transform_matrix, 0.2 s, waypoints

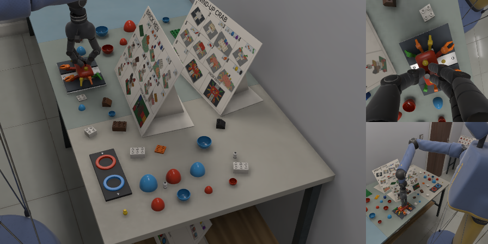R 597 36 875, 1 1 -100, -65 76 0, 7, tips 0 -16 176, 15 12 177, -15 16 178. Base. Camera -355 -1361 1999, 55 51 -66, 68 -73 1
matrix: -0.762 -0.648 0.006 0.597 -0.648 0.762 0.008 0.036 -0.010 0.002 -1.000 0.875; gripper: 0.007; thumb: 0.000 -0.016 0.176; index: 0.015 0.012 0.177; middle: -0.015 0.016 0.178
base: 0.000 0.000 0.000

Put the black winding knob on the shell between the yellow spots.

matrix: -0.756 -0.654 0.005 0.596 -0.654 0.756 0.009 0.037 -0.010 0.003 -1.000 0.869; gripper: 0.005; thumb: 0.000 -0.015 0.176; middle: -0.015 0.014 0.177
